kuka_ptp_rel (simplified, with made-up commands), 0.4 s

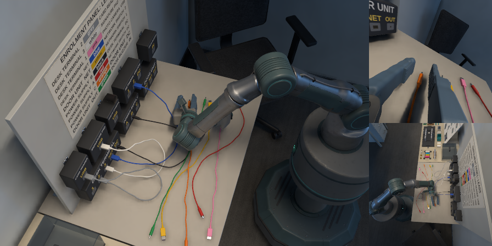R joints -40 50 91 113 -83 135, 595 177 46, 41 -85 -34, -87 -47 12, 36. Torso joints 23. Base. Camera 117 1003 1254, 30 -48 -82, -86 -52 -1

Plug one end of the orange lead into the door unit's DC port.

PTP_REL {A1 0.09, A2 2.55, A3 -1.63, A4 -0.34, A5 0.46, A6 0.77}
GRIP(17.9)
